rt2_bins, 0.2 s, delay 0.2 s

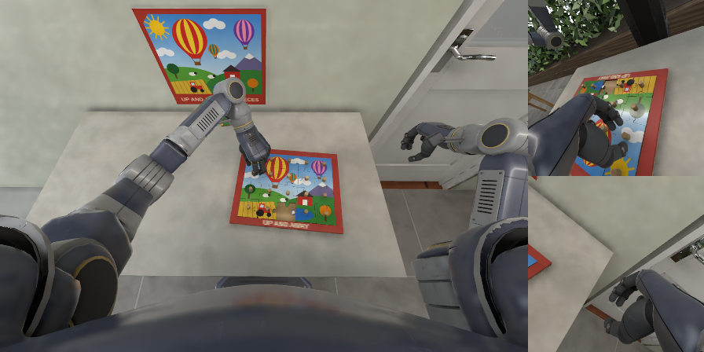R 441 -426 137, 0 0 -100, 100 0 0, 26, tips 15 27 124, 23 67 125, 6 67 125, -10 40 66, -21 39 60. L 438 37 54, -5 2 -100, 79 61 -3, 25, tips 15 -27 124, 24 -67 125, 6 -67 125, -10 -41 63, -21 -39 58. Base. Head 0 62. Camera 98 -1 636, 47 0 -88, 0 -100 0

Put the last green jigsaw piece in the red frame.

0 128 128 128 128 128 128 187 128 128 128 128 128 128 128 128 128 128 128 128 128 128 128 156 139 129 127 127 169 184 128 128 128 128 128 128 128 128 128 128 128 128 128 128 128 128 128 128 128 128
